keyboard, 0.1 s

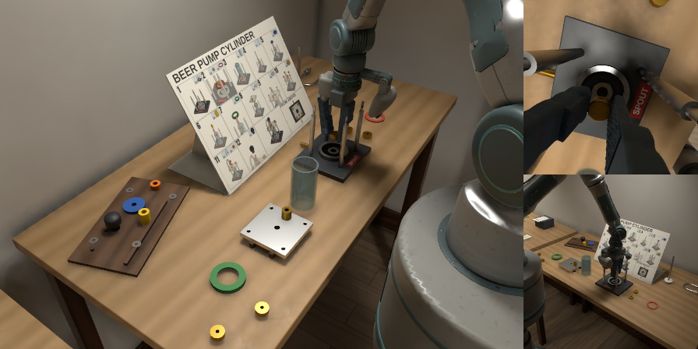R 189 619 932, 0 100 0, 82 0 -57, 22. Base. Camera 695, 0 62 78, 100 0 0

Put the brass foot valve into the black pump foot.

> f4 x6
